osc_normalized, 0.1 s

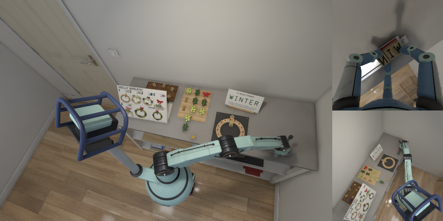R 321 -704 889, 17 -30 -94, -89 -45 -2, 43, tips 0 -24 147, 36 20 147, -20 12 146. Base. Camera -186 -265 2266, 41 28 -87, 28 -95 -17

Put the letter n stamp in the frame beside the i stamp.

[0.009, -0.002, -0.011, -0.004, 0.050, 0.000, 0.61, 0.000, 0.000, 0.000, 0.000, 0.000, 0.000, 0.000, 0.000, 0.000, 0.000, 0.000, 0.000]
